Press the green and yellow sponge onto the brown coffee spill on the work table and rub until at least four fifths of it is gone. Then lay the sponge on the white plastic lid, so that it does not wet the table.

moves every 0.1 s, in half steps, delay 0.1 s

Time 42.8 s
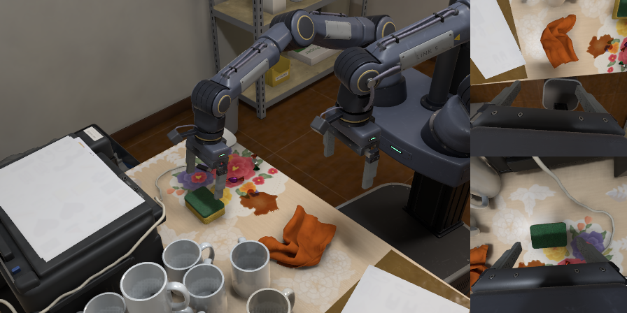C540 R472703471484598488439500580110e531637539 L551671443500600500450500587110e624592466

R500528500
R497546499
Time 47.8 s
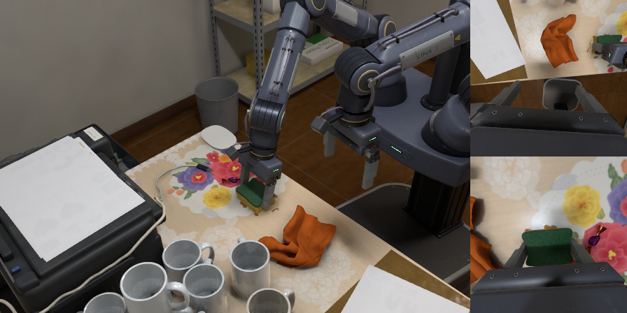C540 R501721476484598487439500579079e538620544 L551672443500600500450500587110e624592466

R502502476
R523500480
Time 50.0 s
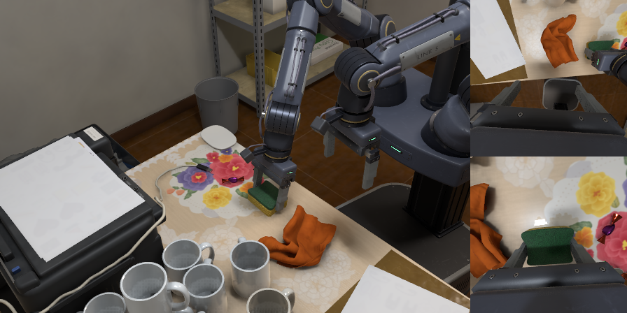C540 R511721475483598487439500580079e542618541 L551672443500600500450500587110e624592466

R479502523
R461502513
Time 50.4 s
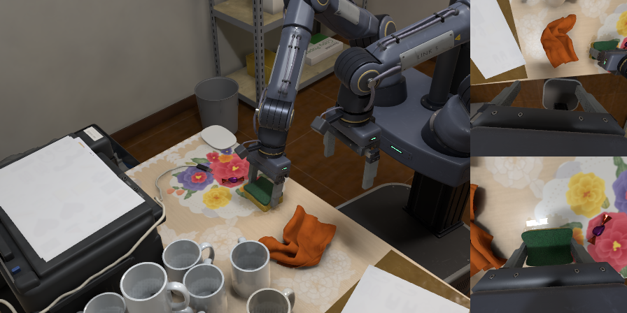C540 R506722478484598487439500579079e540617544 L551672443500600500450500587110e624592466

hold
R496500500
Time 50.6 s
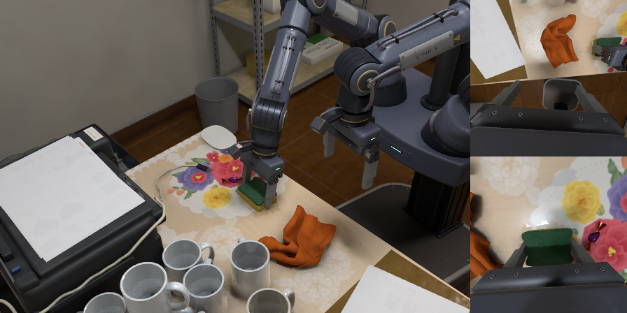C540 R503722478484598487439500579079e538619545 L551672443500600500450500587110e623592466

hold
R497498502
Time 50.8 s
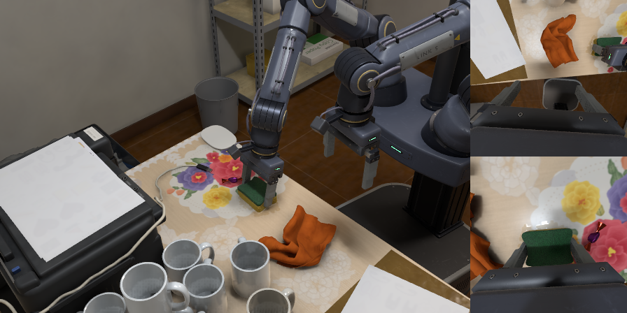C540 R503721478484598487439500579079e538619545 L551672443500600500450500587110e623592466

R497484504
R497464506
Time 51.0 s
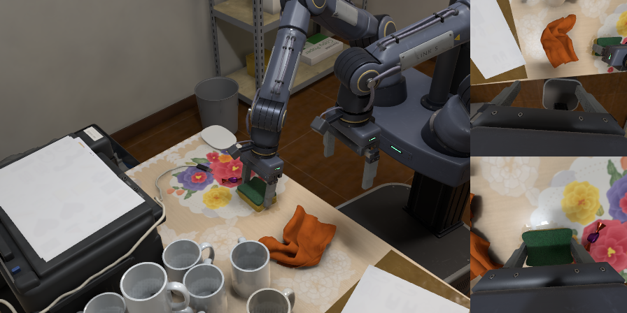C540 R503721478484598488439500580079e538619545 L551672443500600500450500587110e623592466

R494440515
R489428529
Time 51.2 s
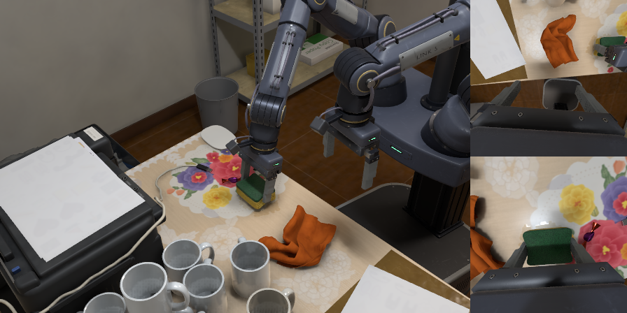C540 R503717479484598488439500580079e539618546 L551672443500600500450500587110e623592466

R478446558
R466470587
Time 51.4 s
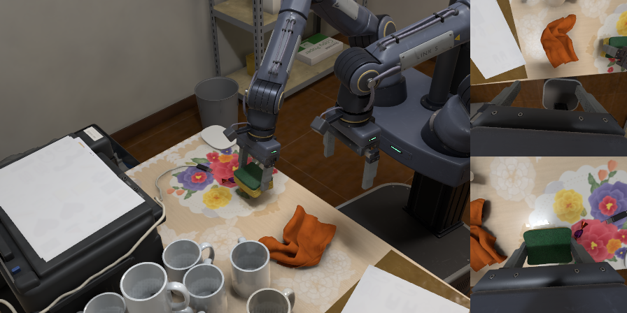C540 R501709482483598487439500579079e540613550 L551672443500600500450500587110e624592466

R460488600500502500500e485480575
R459496603
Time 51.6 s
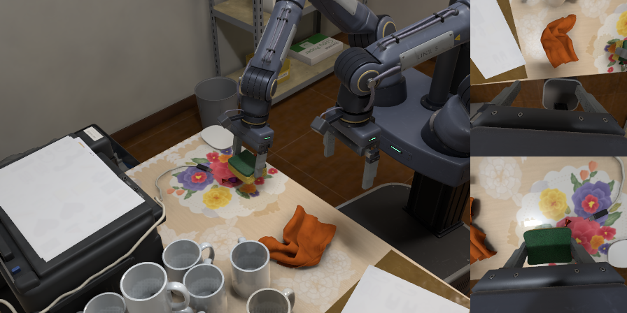C540 R497707493483598487440500580079e539610557 L551672443500600500450500587110e624592466

R460498605
R462498604
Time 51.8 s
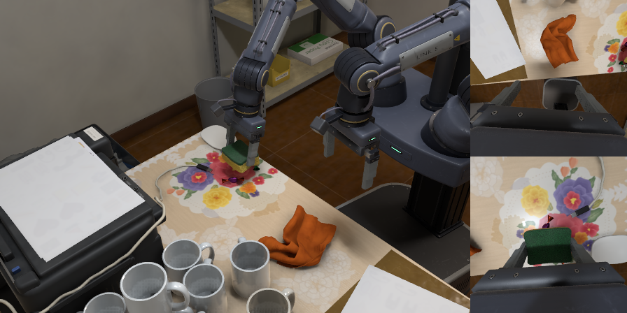C540 R493707503483598487440500580079e538608566 L551672443500600500450500587110e624592466

R460498605
R460500605
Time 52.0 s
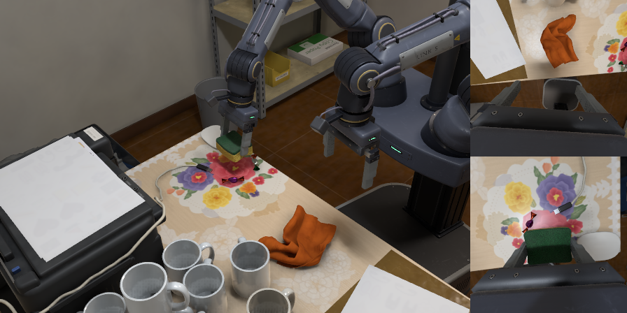C540 R489707514483598487440500580079e537606573 L551671443500600500450500587110e624592466

R461500602
R463502594
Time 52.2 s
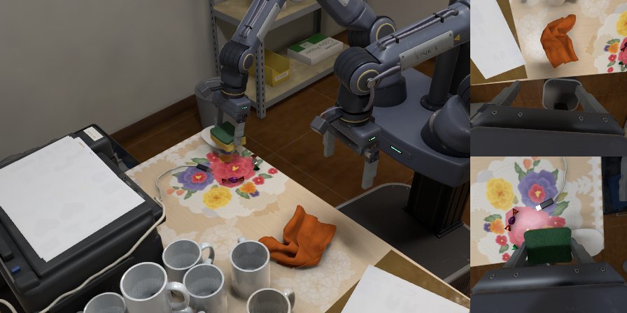C540 R484707526483598487440500580079e537605580 L551671443500600500450500587110e624592466

R468516582
R475530566
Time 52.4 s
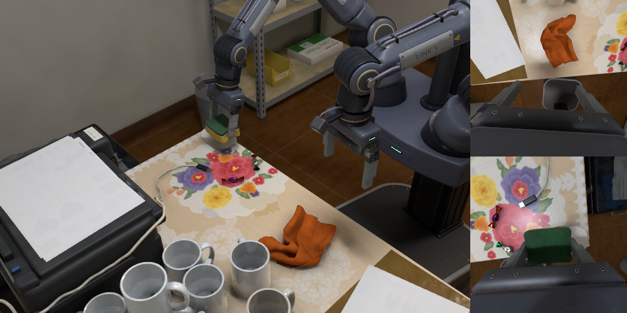C540 R480708535483598487440500580079e537605586 L551671443500600500450500587110e624592466

R483540544
R491542525
